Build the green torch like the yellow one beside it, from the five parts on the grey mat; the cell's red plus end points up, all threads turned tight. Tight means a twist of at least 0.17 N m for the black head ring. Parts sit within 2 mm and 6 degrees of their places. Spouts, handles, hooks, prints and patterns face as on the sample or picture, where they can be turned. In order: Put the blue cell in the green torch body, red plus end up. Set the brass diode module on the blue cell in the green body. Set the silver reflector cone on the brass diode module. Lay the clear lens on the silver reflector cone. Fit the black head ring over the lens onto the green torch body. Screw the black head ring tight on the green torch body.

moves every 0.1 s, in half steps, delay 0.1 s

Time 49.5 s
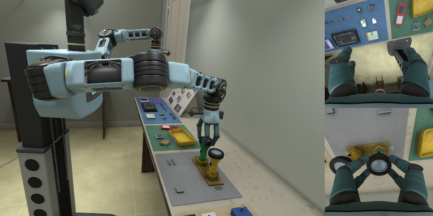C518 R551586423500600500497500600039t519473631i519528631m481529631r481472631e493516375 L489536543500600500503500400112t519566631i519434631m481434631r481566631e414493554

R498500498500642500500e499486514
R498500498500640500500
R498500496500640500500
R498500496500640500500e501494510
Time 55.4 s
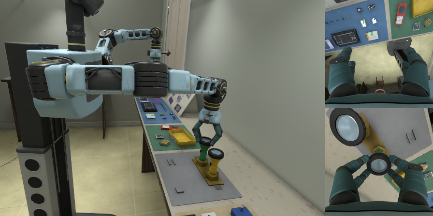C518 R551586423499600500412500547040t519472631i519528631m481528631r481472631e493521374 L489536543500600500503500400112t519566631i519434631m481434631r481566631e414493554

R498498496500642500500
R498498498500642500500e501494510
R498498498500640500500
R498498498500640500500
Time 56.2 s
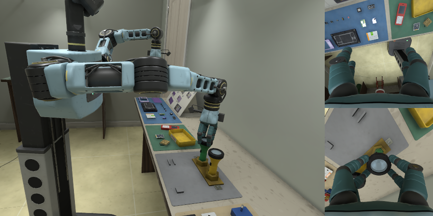C518 R551586423500600500555500584040t519472631i519528631m481528631r481472631e493518374 L489536543500600500503500400112t519566631i519434631m481434631r481566631e414493554

R498500498500640500500e499492508
R498498496500640500500
R498498496500640500500
R498498498500642500500e499490508
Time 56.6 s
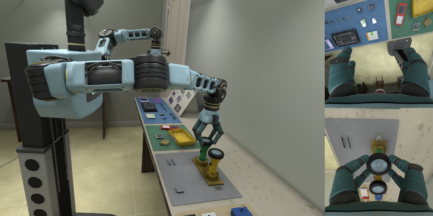C518 R551586423500600500599500515040t519472631i519528631m481528631r481472631e493517375 L489536543500600500503500400112t519566631i519434631m481434631r481566631e414493554

R498498498500642500500
R498498498498642500500
R498500498498640500500
R498498498498638500500e497490510
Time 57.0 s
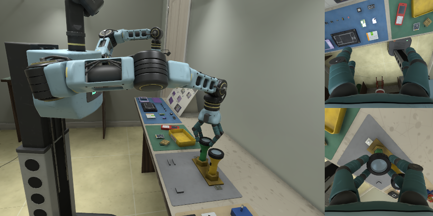C518 R551586423499600500577501437040t519472631i519528631m481528631r481472631e493516376 L489536543500600500503500400112t519566631i519434631m481434631r481566631e414493554

R498498496500626498500
R498500496500606498500t499506499i500490498m500490498r500510498
R496500496500570500500t500502499i500497499m500497499r500503499
R498498498500536500500t500499500i500501500m500501500r500499500
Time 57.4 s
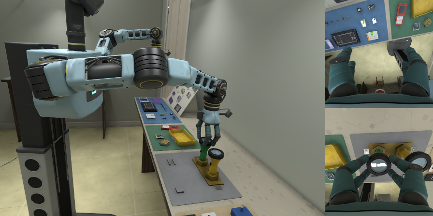C518 R552586423500600500513500401040t519472631i519528631m481528631r481472631e492514377 L489536543500600500503500400112t519566631i519434631m481434631r481566631e414493554

R498498498t500497500i500503500m500503500r500497500
R498498498500498500500t500495500i500505500m500505500r500495500
R498498498500468500500t500494500i500506500m500506500r500494500
R498500498500432500500i500504500m500504500r500495500e500506504
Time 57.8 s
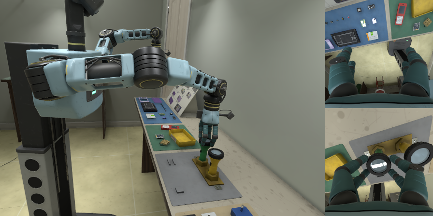C518 R551586423500600500497500400046t519469631i519531631m481531631r481469631e492514377 L489536543500600500503500400112t519566631i519434631m481434631r481566631e414493554

R498500496500396500500t500498500r500498500
R496500496500374500500
R496498496500364500500e502510498
R498498498502360500500
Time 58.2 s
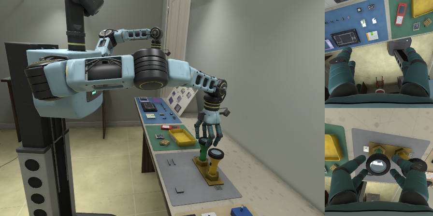C518 R551586423500600500547500412054t519465631i519535631m481535631r481465631e492515376 L489536543500600500503500400112t519566631i519434631m481434631r481566631e414493554

R498498498502360500500
R498500498502360500500e502510500
R498500498500360500500
R498500498500360500500
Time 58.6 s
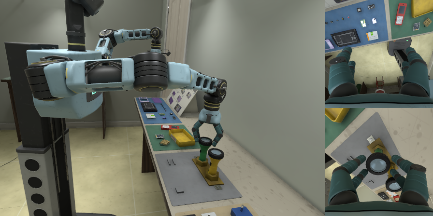C518 R551586423500600500597500475054t519465631i519535631m481535631r481465631e493517375 L489536543500600500503500400112t519566631i519434631m481434631r481566631e414493554

R498498498500358500500
R498498498502358500500e500508498
R498498496502360500500
R496500496502360500500
